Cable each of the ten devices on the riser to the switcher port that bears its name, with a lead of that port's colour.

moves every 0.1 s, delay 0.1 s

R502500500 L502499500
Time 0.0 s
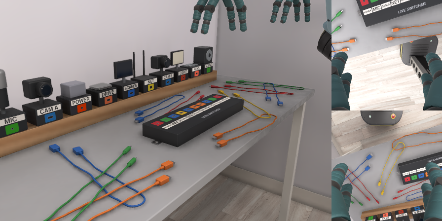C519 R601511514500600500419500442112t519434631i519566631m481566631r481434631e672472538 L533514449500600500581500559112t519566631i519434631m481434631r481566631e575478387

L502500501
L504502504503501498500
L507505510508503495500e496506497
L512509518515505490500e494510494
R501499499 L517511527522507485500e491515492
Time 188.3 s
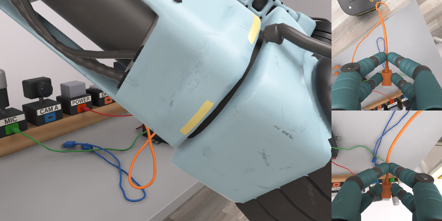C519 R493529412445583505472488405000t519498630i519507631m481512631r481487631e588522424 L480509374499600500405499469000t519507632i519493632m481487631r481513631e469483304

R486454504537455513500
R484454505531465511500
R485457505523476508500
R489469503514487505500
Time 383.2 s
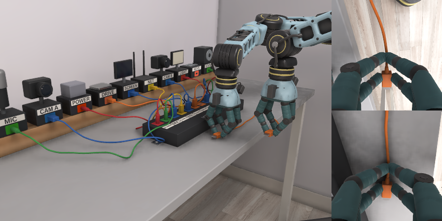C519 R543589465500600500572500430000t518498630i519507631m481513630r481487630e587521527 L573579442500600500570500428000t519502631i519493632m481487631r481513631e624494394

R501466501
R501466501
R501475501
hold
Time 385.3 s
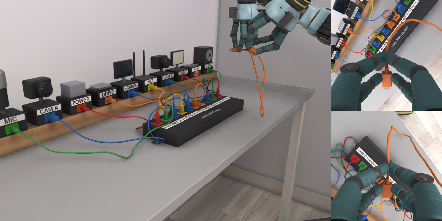C519 R564531508501600500513500401000t518498630i519507631m481513630r481487630e598491572 L557524462446573542583553515000t519502631i519493632m481487631r481513631e642481386

R516463546501524498500 L472475535535483508500
R512473540501520498500 L475487531530488506500e491486524
R509477537501517499500 L476492529526490505500e490485529
R507482538502516499500 L478497530525493504500e478503518
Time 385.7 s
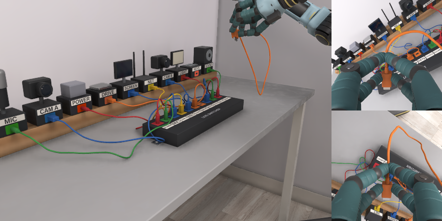C519 R569520522503600500487500401000t518498630i519507631m481513630r481487630e606489582 L547515473431549553572547551000t519502631i519493632m481487631r481513631e642476391

R504485540502516499500 L479500531524494503500e464531502
R502489542502515499500 L478501532524495503500e453556490
R500491543501515499500e517504519 L474500530525494504500
R497493553501517499500e521504522 L467499536529494505500e442594500
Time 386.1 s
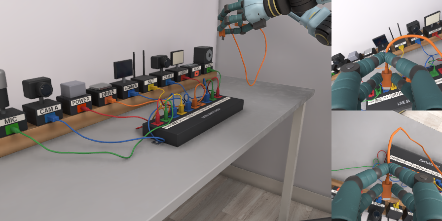C519 R570515535504600500470501405000t518498630i519507631m481513630r481487630e611490589 L541514483426533559567534565000t518502631i519493632m481487631r481513631e633481394

R495495566501520499500e528503524 L459499545534495505500e440615520
R492497578502521499500e532502524 L452500552535496504500e445622544
R491499585502519499500e533498520 L447502553532496503500e457614565
R490500587502513500500e531497516 L447510553524496502500e471588579
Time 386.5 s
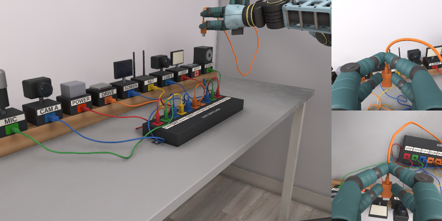C519 R567514558505600500449503414000t518498630i519507631m481513630r481487630e621491598 L526513501423507563564510576000t519502631i519493631m481487631r481513631e611518403

R491501587e526497512 L452520553
R489508585e518504511 L468538546
R488518581501501500500 L487555534
R486537565e500527513 L509566516
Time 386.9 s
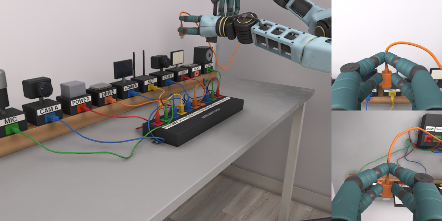C519 R563516585505600499444502417000t518498630i519507631m481513630r481487630e628492602 L514521516422498562562501578000t519502631i519493631m481487631r481513631e607534425

R484557544e495541515 L527569499
R483572524e493546514 L543558484
R483581512e494547512 L554547473
R483584507e495540508 L558542468
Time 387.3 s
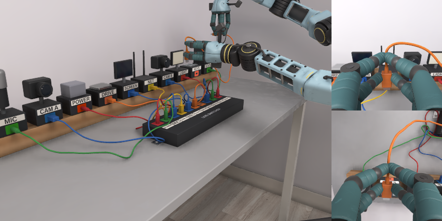C519 R558536597506600500444503417000t518498630i519507631m481513630r481487630e626505607 L524541514421498561561501579000t519502631i519493631m481487631r481513631e615555421

R483585506e495533505 L556544468
R483582507e495526502 L543552475
R484578508 L527558484
R486566507 L514555493
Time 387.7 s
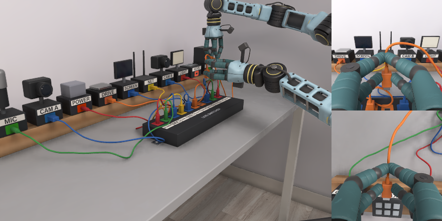C519 R553558598506600500443504418000t518498630i519507631m481513630r481487630e625513608 L537553506421498561561501579000t519502631i519493631m481487631r481513631e624566412

R490552506 L506545497
R494533504 L503529499
hold
L502506499
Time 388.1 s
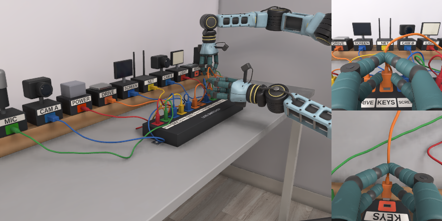C519 R549574601506600500444504418000t518498630i519507631m481513630r481487630e623516607 L539567505421498562562501579000t519502631i519493631m481487631r481513631e633575414

hold
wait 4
R501499498 L501499499
R501498497 L501498498
hold
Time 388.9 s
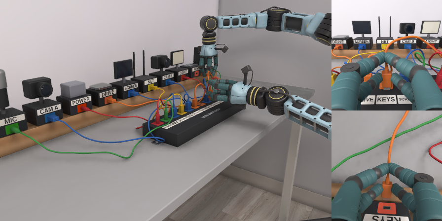C519 R549575601506600500444503417000t518498630i519507631m481513630r481487630e623516607 L540568505421498562562501579000t519502631i519493631m481487631r481513631e634576414

hold
hold
hold
hold
L497503502
